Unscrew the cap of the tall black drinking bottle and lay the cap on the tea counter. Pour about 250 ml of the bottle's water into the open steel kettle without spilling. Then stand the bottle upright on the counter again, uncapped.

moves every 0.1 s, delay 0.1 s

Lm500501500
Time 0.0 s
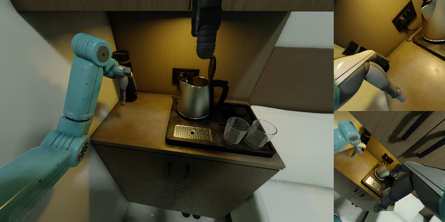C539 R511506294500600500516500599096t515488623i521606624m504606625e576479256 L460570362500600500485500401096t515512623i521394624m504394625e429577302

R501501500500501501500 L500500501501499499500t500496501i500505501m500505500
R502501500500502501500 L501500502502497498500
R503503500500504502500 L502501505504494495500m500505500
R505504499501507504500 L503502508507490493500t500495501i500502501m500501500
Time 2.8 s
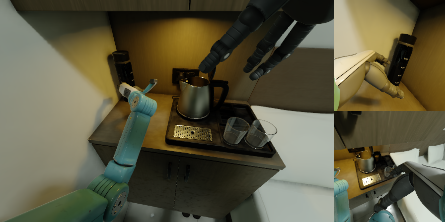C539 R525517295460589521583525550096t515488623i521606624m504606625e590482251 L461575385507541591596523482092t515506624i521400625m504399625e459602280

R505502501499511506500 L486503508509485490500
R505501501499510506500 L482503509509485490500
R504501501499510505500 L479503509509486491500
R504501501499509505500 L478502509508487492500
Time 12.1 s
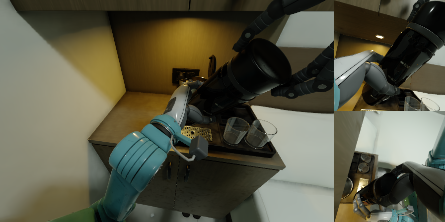C539 R537517299470582548574552457074t516504624i521592626m504592625e590481251 L527548317584537539517551416073t509496624i521409626m504407625e458609267

R500499499515458475500i500496500m500500499 L499497501496511507500
R501500499515458475500t498510500i500496500m500498499 L499498500496511507500
R500499499516458476500t499528498i500487500m500493499 L499498500496511507500
R500499499515458476500t501542493i499478499m500487499 L500497501495511507500
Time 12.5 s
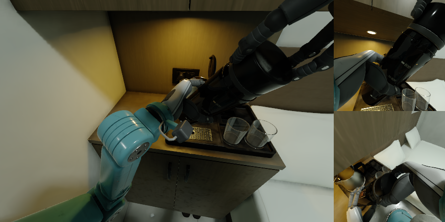C539 R537517299471582548595523519070t518505624i521589625m504591625e593482249 L527548316585547523498547412073t509496624i521409626m504407625e456605276

R500499498515458475500t498541491i499476498m501484499 L500497502495511507500
R501500498515458474500t494538489i500474496m502478497 L499497502495511507500
R501500498515458475500t493534489i500475494m502473495 L498497502495511507500
R501499498515458475500t497527489i500482494m501470493 L498497502495511506500
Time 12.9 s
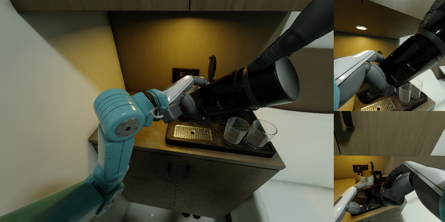C539 R537516298471582549567481572022t519537620i521566624m504582625e604488246 L527548316582557507479542412073t506496623i522410626m504407625e455600283

R501500498515458475500t501517493i500487495m500483497 L499497502494511506500
R501500498515458475500t502511496i500489497m500490499 L500497502494511506500
R501500499514458476500t502509497 L500497501495511507500
R501499499514457476500t502511495i499485495m500495500 L499497501496511506500
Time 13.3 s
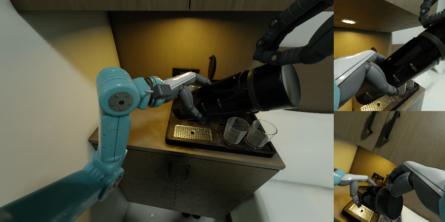C539 R537516298471583549503450587000t517553615i521559622m504560621e620503242 L527548316576564490461533414073t507496624i521409626m503407625e454594290

R502499499515457476500t502513494i499484494m500495500 L499497501496511506500
R500500500497511506500t502514493i499483493m500494499 L499498499501497499500
R499500501490529517500t502514493i499481493m500495500
Rt502515492m500495499
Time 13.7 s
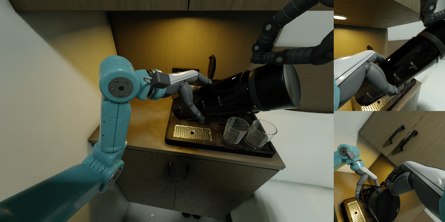C539 R535515296472584547473446580000t517554616i522559623m504555621e624513237 L525547315573567485456530415073t509496624i521409626m503408625e451589292

Ri497481492
hold
Rt502509494i497488495m500498499 L500498500
Rt500482507i500507503m500507504
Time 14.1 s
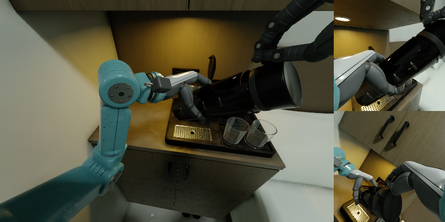C539 R537516298472583549487447584000t515555616i521556623m504554621e623509240 L527549316573567487457530415073t509496624i521409626m503408625e453592292

Rt500486507i500503503
Rt499486507i499502503
Ri500497501
Rt499497501i500493500
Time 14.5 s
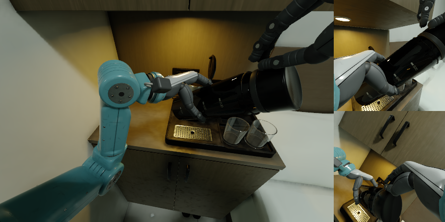C539 R537516298472583548487447584002t515543622i522559626m504560625e624509240 L527549316574566487457531415073t508496624i521409626m503408625e453592292

Rt499497501m500498500
R500496498499502502500t500485501i499507499m500503500
R500488495498506504500t500476501i500517500m500508500
R499484494496510506500t500469500i499519499m500514500 L498498500500500499500
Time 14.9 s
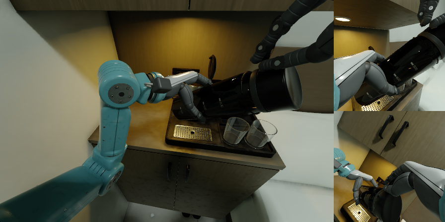C539 R537515297471583548490448585007t516538623i522557626m504561625e623509240 L527549316574566487457531415073t509496624i521409626m503408625e454592292

R499485494495513508500t499467498i500519499m500517500 L497498500499500498500
R500489496494515510500t499467497i499517499m500518500 L497499500499499498500
R501493497494515510500t499468495i500518500m500519500 L497499500499499498500
R501496497494515509500t500486500i500518500m500518500 L497499499500499498500
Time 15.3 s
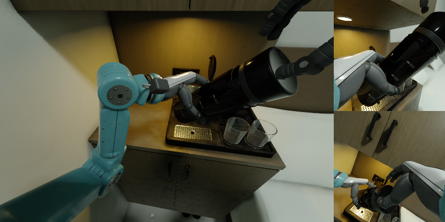C539 R537509295470583547516456588075t515495621i521584626m504584625e618500242 L527549316575564487459531414073t510496624i521409626m504408625e453593291

R500497497493515509500t500496502i500517500m500517500 L497499499500499498500
R500498498493516510500t500504504 L497500499500499498500
R500499499494516510500 L497500500499498498500
R500500499494515509500t500503501 L497500500499498498500
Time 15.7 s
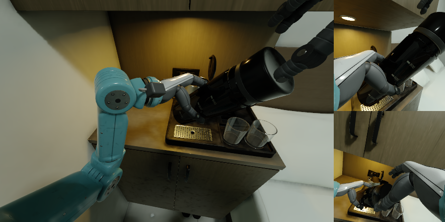C539 R537508294469583546542468585096t515490624i521601625m504600625e613494243 L526549316578562488462531413073t510496624i521409626m504408625e453595289

R500500499494515509500m500501500 L497499499500498497500
R500500500493515509500 L496500499500498497500
R500500500493515509500 L496500500499498497500
R500501500493515509500 L496501500499498497500
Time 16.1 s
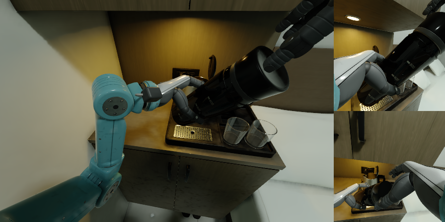C539 R537508294468583545560481577094t515493624i521601625m504601625e609491244 L525550316580558489465532412073t510496624i521409626m504408625e452597287

R500501500494515509500 L496500499500498497500
R500501499494516509500 L495500499500498497500
R500502499493516509500 L495500500499498496500
R500502500493515509500 L495501500499497496500
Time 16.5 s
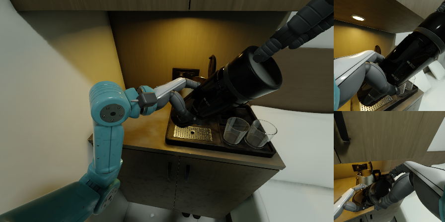C539 R537509294467583545578497562094t515492624i521601625m504601626e603487246 L523551316584554491470533411073t510496624i521409626m504408625e451600284

R500502501493515509500 L495501499499497496500
R500502500493515509500 L495501499499497496500
R499502500493515509500 L495500499499498496500
R499502500493515509500 L496501499499498497500
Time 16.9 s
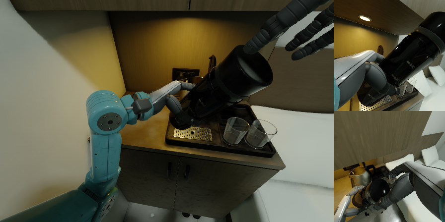C539 R537509295466583544589514543094t515492624i521601625m504601626e599485248 L521552316587548494476533409073t510496624i521409626m503408625e450604279

R500502500493515509500 L496501499499498497500
R500501500493515509500 L496500500500498497500
R500501500493515509500 L496500500500498497500
R499501500492515509500 L496500500499498497500
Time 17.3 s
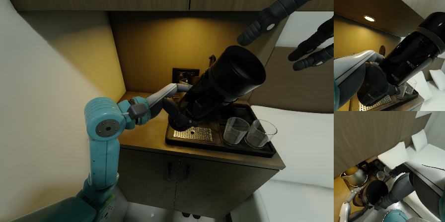C539 R537510295464583543593530520094t515492624i521601625m504601626e596484250 L520552316590544496480533408073t510496624i521409626m503408625e450606275

R499502500492515509500 L497500499499498498500
R500502500493515509500 L497500499500498498500
R500501500493515509500 L497500499500498498500
R500500500493515509500 L497500499500499498500
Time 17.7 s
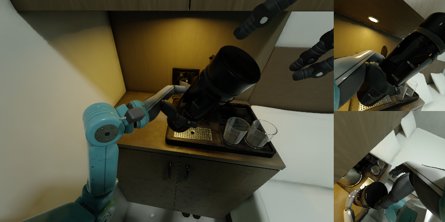C539 R537511295463583542590543495094t515492624i521601625m504601626e594484251 L519553316592540498484533407073t510496624i521409626m503408625e450608272

R499500500492515508500 L498500499500499498500
R499500500492515508500 L498500500499499498500
R499500500493514508500 L498499500
R500500500495510506500 L498499499500499499500
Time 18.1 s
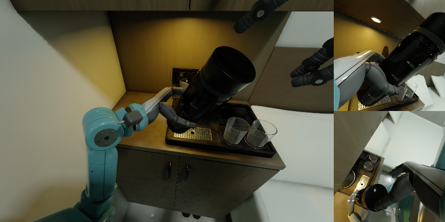C539 R537511295462583541581552471094t515492624i521601625m504601626e592484253 L518553316593537499487532406073t510496624i521409626m503408625e449610269

R500500499497507504500
hold
R500500499499501501500
R500500500
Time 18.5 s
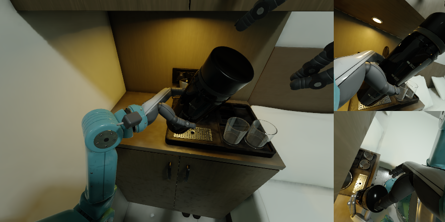C539 R537511295461582541575554462094t515492624i521601625m504601626e592484254 L518554316593536500488532406073t510496624i521409626m503408625e449610268

R500500500500500500500
hold
hold
R500499499500501500500 L500497499501500501500
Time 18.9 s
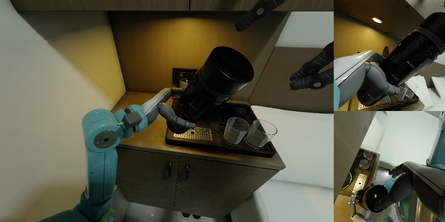C539 R537511295461582541575554462094t515492624i521601625m504601626e592484254 L518554316593536500488532406073t510496624i521409626m503408625e449610268

R500500499499502501500 L501496499501499503500
R499500498499504502500 L501495498502499505500
R499500499499505502500 L502495497502498506500
R498501499498506502500 L502495497502498507500
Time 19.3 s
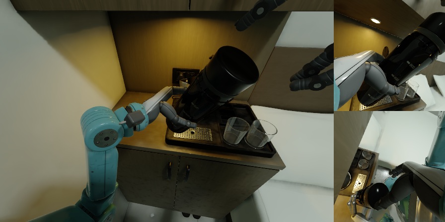C539 R536511295461582542572555458094t515492624i521601625m504601626e592484254 L518553316591541502487533407073t510496624i521409626m503408625e450609270

R496505501498505502500 L502494497503499506500
R494513506499503501500 L501495498502499504500
R491519509 L501497499501499503500
R491518509500501500500 L500498500
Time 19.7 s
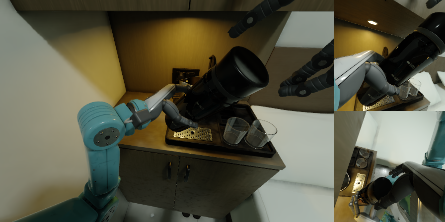C539 R535515297462582542568556453094t515492624i521601625m504601626e591485255 L519552315588547505487535407073t510496624i521409626m503408625e451607274

R493514506
R496508504
R498505502
hold
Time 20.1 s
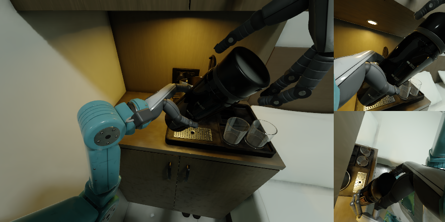C539 R532520299463582543568556452094t515492624i521601625m504601626e590486258 L519552315588548505487535407073t510496624i521409626m503408625e452606275

hold
hold
Rt500504500i500497500m500497500
Rt500506500i500495500m500496500
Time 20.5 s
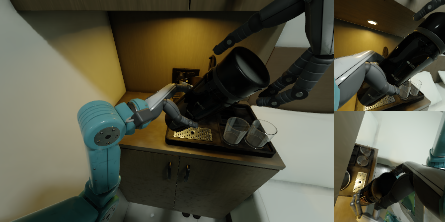C539 R532520299463582543568556452094t515492624i521601626m504601626e590486259 L519552315588548505487535407073t510496624i521409626m503408625e452606275

Rt500506500m500495500
Rt500505500i500496500m500495500
Rt500506500i500496500m500495500
Rt500506500i500496500m500495500
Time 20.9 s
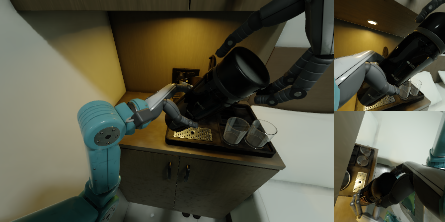C539 R532520299463582543568556452081t515500624i521595626m504595625e590486259 L519552315588548505487535407073t510496624i521409626m503408625e452606275

Rt500506500i500496500m500495500
Rt500506500i500496500m500495500
Rt499500500i500501500m500495500
Rt500509500i500496500m500498499
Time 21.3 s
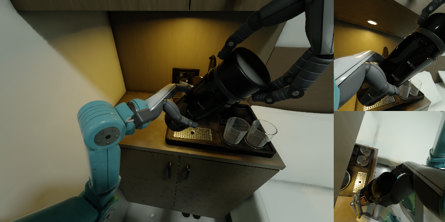C539 R532520299463582543568556452072t516504624i521591625m504590626e590486259 L519552315588548505487535407073t510496624i521409626m503408625e452606275

Rt501525498i500485500m500493499
Rt502540494i499475499m500488499
Rt502543492i499473498m500486499
Rt503544491i499471497m501484498
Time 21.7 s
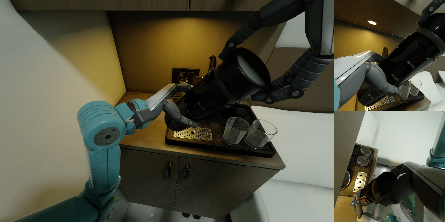C539 R532520299462582543568556452069t516506624i521590626m504590625e590487259 L519552315588548505487535407073t510496624i521409626m503408625e452606275

hold
hold
Ri499472497
hold
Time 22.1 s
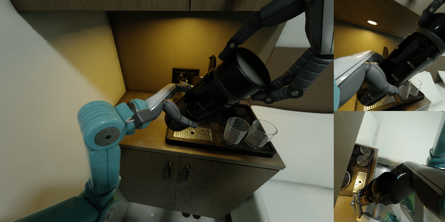C539 R532520299462582543568556452068t516507625i521590626m504589625e590487259 L519552315588548505487535407073t510496624i521409626m503408625e452606275

R500500499501496498500 L500498499500501501500
R500500499504491495500 L500498499499503502500
R500500500507485492500 L499498500498505503500
R500500500510478488500t498544490 L499497500497508504500
